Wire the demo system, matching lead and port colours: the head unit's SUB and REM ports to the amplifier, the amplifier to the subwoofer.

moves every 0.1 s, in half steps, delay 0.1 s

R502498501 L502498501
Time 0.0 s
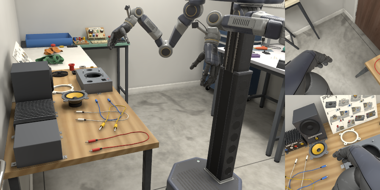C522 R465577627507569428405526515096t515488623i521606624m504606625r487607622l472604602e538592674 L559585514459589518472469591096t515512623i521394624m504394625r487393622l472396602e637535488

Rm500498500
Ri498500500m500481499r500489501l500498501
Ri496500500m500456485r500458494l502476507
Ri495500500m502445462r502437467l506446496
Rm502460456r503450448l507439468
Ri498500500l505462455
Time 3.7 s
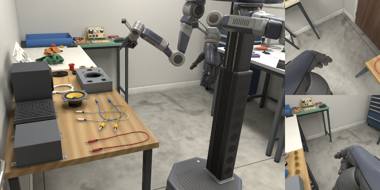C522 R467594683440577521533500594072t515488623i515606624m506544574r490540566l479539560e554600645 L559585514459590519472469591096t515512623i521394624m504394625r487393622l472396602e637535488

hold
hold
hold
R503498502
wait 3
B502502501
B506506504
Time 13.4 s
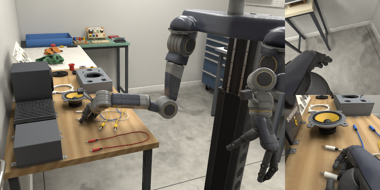C522 R426654535443582501501500600012t517528607i518565607m506543574r490540566l479539559e529630528 L575614403456590504444469577096t515512623i521394624m504394625r487393622l472396602e657563404

R501508504499500496500
R501506504500500498500
Rt499500500
hold
hold
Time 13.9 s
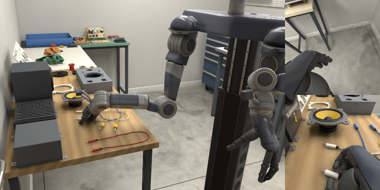C522 R426655535445584500501500600012t518528606i518565607m506543574r490540566l479539559e528630528 L575614403456589504444469577096t515512623i521394624m504394625r487393622l472396602e657563404

R500502502l501500501
R500498502t499504500i500497501
R500496502t499505500i500496501
Rt500505500i500495500
Ri501495500
Ri501495500
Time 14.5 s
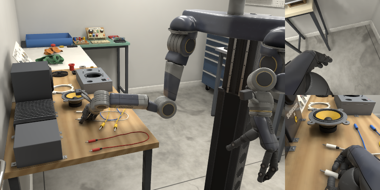C522 R426655535445584500501500600005t517532607i518561608m506543574r490540566l479539560e528630527 L575614403456590504444469577096t515512623i521394624m504394625r487393622l472396602e657564404

Rt500502500i500495500l500500499
Rt500502500i500495500
Rt500501500i500499500
Rt501503498i501496497m500500499r500500499
Rt501507496i502492495m500500497r500500497l500500498
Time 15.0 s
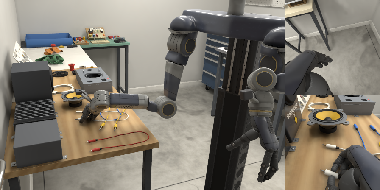C522 R426655535445584500501500600001t517534607i518557609m506543574r490540566l479539559e528630528 L575614403456590504444469577096t515512623i521394624m504394625r487393622l472396602e657563404

R500496502500498500500t501510495i502490494
R500480502500492498500m500500497r500500497l501500497
R496462499500484498500t501507497i501492496m500500497r500500497
R480450484500478498500t501504498i501494498m500500497r500500497l501501497
R463450468501474498500i501495498m500500497r500500497
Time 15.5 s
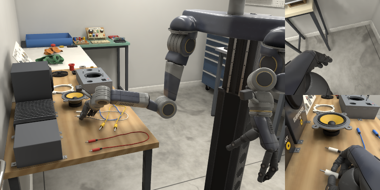C522 R425649534446584496493500600000t517535606i519556608m506543569r490540562l479539556e528630528 L575614403456590504444469577096t515512623i521394624m504394625r487393622l472396602e657563404

R448472455501472496500m500500497r500500497l500500498
R441496455501472496500m500500497l500500498
R449508467500472498500m500500497r500501498
R465510484500474498500t501506497i501494496m500501498l500501498
R484506496500484500500i501493496m500501498r500501498
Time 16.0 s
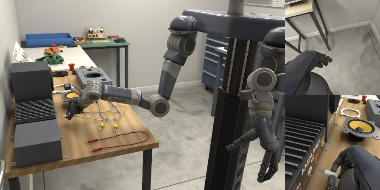C522 R412646523452586483467500594000t518534606i519556608m506544565r490541558l479540553e519626523 L575614403456590504444469577096t515512623i521394624m504394625r487393622l472396602e657563404

Rt500507497r499501498l500501499
Rt500506498i501494497m500501499l500501499
R500498500500500500500t500504498i501496497r499502499
hold
R500500502r500501500
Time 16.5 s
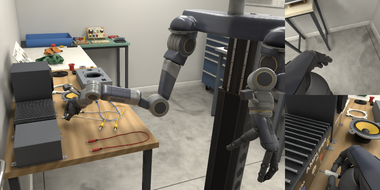C522 R410646523453586481463500593001t517534606i519556608m506545563r490542556l478542551e519626524 L575614403456590504444469577096t515512623i521394624m504394625r487393622l472396602e657563404

R500500502m500500501
R496500499502504493500
R490500494503506489500
R488500493
R488500495
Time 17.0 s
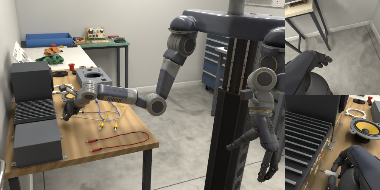C522 R409647522457589484465500594001t517534606i519556608m506545564r490543556l478542551e515624522 L575614403456590504444469577096t515512623i521394624m504394625r487393622l472396602e657563404

R491498496
R491498498
hold
hold
Rt501505498i501494497
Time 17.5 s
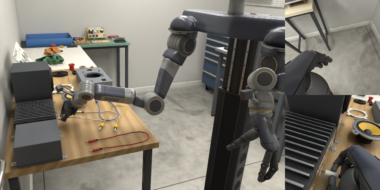C522 R407647521457589484465500594001t517534606i519556608m506545564r490543556l478542551e513623521 L575614403456589504444469577096t515512623i521394624m504394625r487393622l472396602e657563404

Ri501493497m500500499
Rt502509495i502490494m500499500l500500501
R498500499t503518490i504483488m500499501r500500501
R496500499t505527481i506476479
R491498496t505528479i507474477
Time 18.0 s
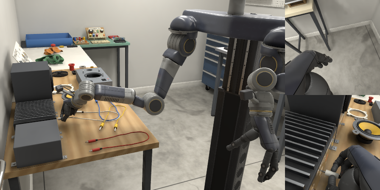C522 R407647521457589484465500594000t517535606i519556608m506544564r490543557l478542552e513623521 L575614403456590504444469577096t515512623i521394624m504394625r487393622l472396602e657563404

R486498495t505529479i507473477m500501499r500500499
R484498494l500500499
R484496494i507473476
R482496492t506527480
R477496489
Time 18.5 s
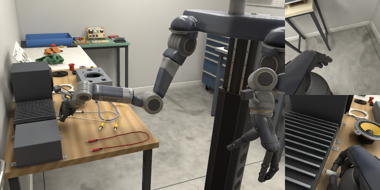C522 R405647520458589484465500594000t515536606i518557609m506545563r490543556l478542551e511621520 L575614403455589504445469577096t515512623i521394624m504394625r487393622l472396602e657563404

R474498488
R477496489
hold
R477496491
hold
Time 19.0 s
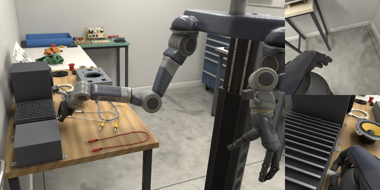C522 R404647519458589485466500594000t513537605i518557609m506545563r490543556l478542551e509620519 L576614403455589504445469577096t515512623i521394624m504394625r487393622l472396602e657563404

hold
R491498498t507520487i505478484
R500500502t502506497i501493496
R502500501t500499500i500501500
R504498501500500500500t500498500i500502500
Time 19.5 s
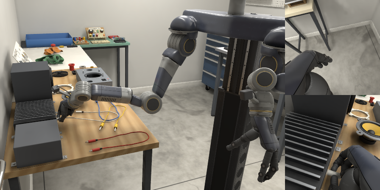C522 R404647519457589484465500594000t513537605i518557609m506545563r490543556l478542551e510621519 L575614403456590504444469577096t515512623i521394624m504394625r487393622l472396602e657563404

R512482507499504502500t500496501i500503500
R521466518498508507500t500499500i500500499
R534456537498512509500t501494501i499506500m500499502r500499502l500500501
R547458556498512509500t503494501i499507500m500499505l501499504
R553470571496512509500t503495501m500500506r500498506l501497504
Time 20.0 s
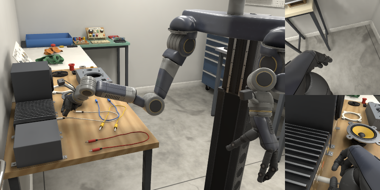C522 R409639524451586486472500596007t513531606i518562609m506544564r490542557l478542551e513623520 L575614403456590504444469577096t515512623i521394624m504394625r487393622l472396602e657563404

R552484578496512509500t503498500i500502499m500500506r500499504l501499504
R551498580498512509500m500500505l500500503
R549508583499512511500t502500500m500499504r500500502l500500503
R545518580499514511500m500499503r500500502
R539528575498514509500m500500502r500500502
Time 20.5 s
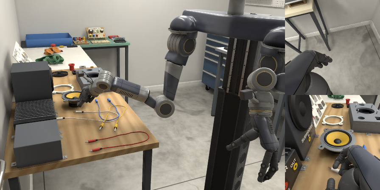C522 R422637546442581490483500598012t517528606i517566608m506544573r490540563l478540557e526630529 L575614403456590504444469577096t515512623i521394624m504394625r487393622l472396602e657563404

R527536559498512509500r500500502l501500501
R514538538500510508500r500500502l501500501
R504524517500506506500r500500502
R501508506l500500501
R502500501
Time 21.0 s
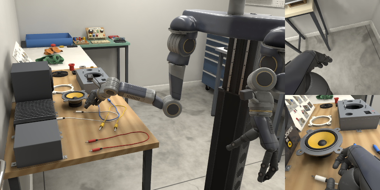C522 R427645557436576494491500600012t517528606i517566608m506544574r490540566l479539559e536632536 L575614403456590504444469577096t515512623i521394624m504394625r487393622l472396602e657563404

hold
R498502500502500500500
R485508499505502495500
R470518497510502491500
R464528497512500489500
R467536498512500489500
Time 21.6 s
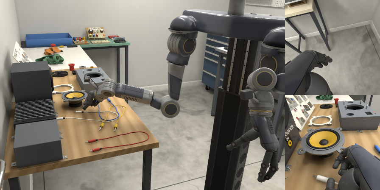C522 R424647557438579498492496600012t517528606i517566608m506544574r490540566l478539560e533632534 L575614403456589504444469577096t515512623i521394624m504394625r487393622l472396602e657563404

R480532501512500489500
R492524500510500489500
R500514500
R500506502
R502502501500500500500
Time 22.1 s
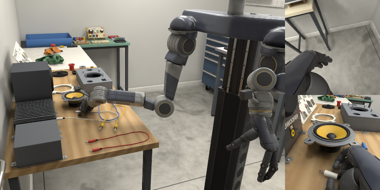C522 R419655556446584505492488599012t517528606i517566608m506544574r490540566l478539560e527630531 L575614403456590504444469577096t515512623i521394624m504394625r487393622l472396602e657563404

hold
hold
R500500502t500504500i501496500
Rt500505500i501495500
Ri501495500
Ri500495500
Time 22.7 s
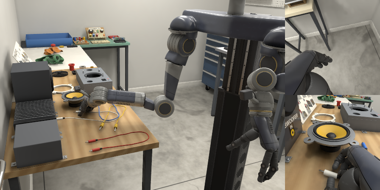C522 R419655556446584505492488599007t518531606i518563608m506544574r490540566l478539560e527630531 L575614403456590504444469577096t515512623i521394624m504394625r487393622l472396602e657563404

Ri500495500
Rt499501500i500495500
Rt500502500i501495500
Rt500499500i500499499
Rt500502499i500497498m500500499r500500499l501500499
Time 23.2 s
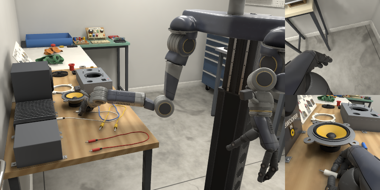C522 R419655556446584505492488599001t518534606i519556608m506544574r490540566l478539560e527630531 L575614403456590504444469577096t515512623i521394624m504394625r487393622l472396602e657563404

Rt501506497i501495496m500500497r500500497l501500497
R500496500t501508496i501493496
R503480495m500500497r500500497l501500497
R507462486500498500500t500506498i501494498m500500497r500500497l500500498
R513450462498494499500t500504498i501496498m500500497l500500498
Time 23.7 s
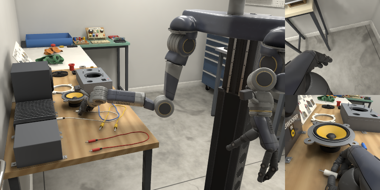C522 R419653556446584505492488599001t518534606i519556608m506544571r490540563l479539557e526630530 L575614403456590504444469577096t515512623i521394624m504394625r487393622l472396602e657563404

R518448438498492499500m500500497r500500497l500500498
R521456420498490499500m500500497l500501498
R523468412495490497500t501505498i501495497m500500497r500501497l500501498
R524478405495490497500i501494497m500500497l500501498
R523486404495490497500t501507497i501493496m500500497l500501498
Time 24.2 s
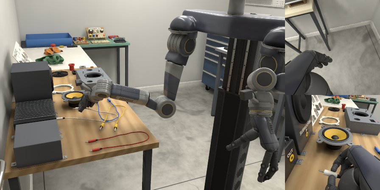C522 R424642538447585499484491598001t518534606i519556608m507544566r490540559l479540553e527630528 L575614403456590504444469577096t515512623i521394624m504394625r487393622l472396602e657563404

R521492404497490497500t500504498i500495497m500501498r499501498
R520496404497490497500l500501499
R518498405495490497500i501496498r500501499
R515502403495490497500r500501500
R513508404495490497500
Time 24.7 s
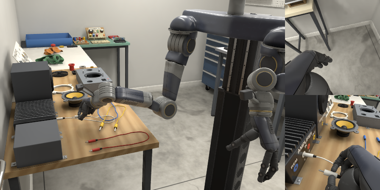C522 R430640511450586492475494597001t518534606i519556608m507545563r490542556l478542551e527628522 L575614403456590504444469577096t515512623i521394624m504394625r487393622l472396602e657563404

R509512405497490497500
R500516409497490497500
R492520418495490497500
R486522442495490497500
R482520469496490499500
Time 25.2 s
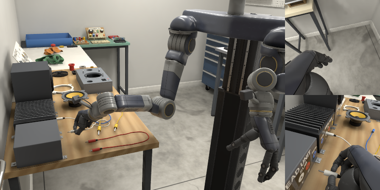C522 R431644485453587485466498594001t517534606i519556608m507545563r490542556l478542551e523624513 L575614403456590504444469577096t515512623i521394624m504394625r487393622l472396602e657563404

R487510491
R496502499
Rt501504498
hold
hold
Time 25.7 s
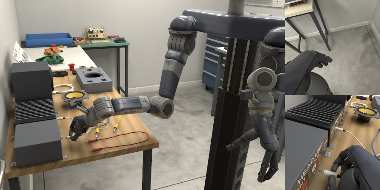C522 R428646480454587481462500592001t517534606i519556608m507545563r490542556l478542551e522623512 L575614403456590504444469577096t515512623i521394624m504394625r487393622l472396602e657563404

hold
R494498501501508498500
R489498499501516496500
R489498497
R489500497500504500500
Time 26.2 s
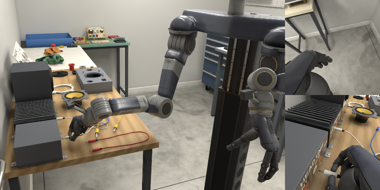C522 R427646480455588484467500595001t518534606i519556608m507545563r490542556l478542551e520620509 L575614403456590504444469577096t515512623i521394624m504394625r487393622l472396602e657563404

R489498499
R489496499
R494498500
R496500501
Ri501494497
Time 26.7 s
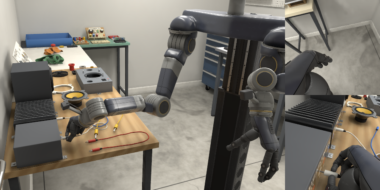C522 R424646479455588485469500595001t518534606i519556608m507545563r490542556l478542551e517618507 L575614403456589504444469577096t515512623i521394624m504394625r487393622l472396602e657563404

Rt501506497i501493496
hold
Rt503514493i503486491m500500501r500500501l501499501
R498500500t504522486i505479484
R494498500t505528480i507474477
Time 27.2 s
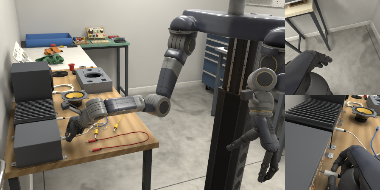C522 R424646479454588485469500595001t517535606i518556608m507545564r490542557l478542551e517618507 L575614403456589504444469577096t515512623i521394624m504394625r487393622l472396602e657563404

R489498499m500500499r500501499l500501500
R485498498t504529479i507473476l500501499
R483498498
R481496497t505528479
R480498495
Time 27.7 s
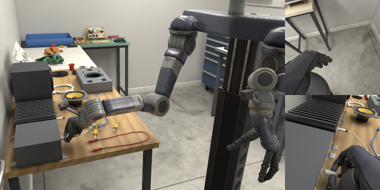C522 R422646478455588485469500595000t516536606i518556609m507545563r490543557l478542551e515617506 L575614403456589504445469577096t515512623i521394624m504394625r487393622l472396602e657563404

R480496495
R474496494
R474496494
hold
hold
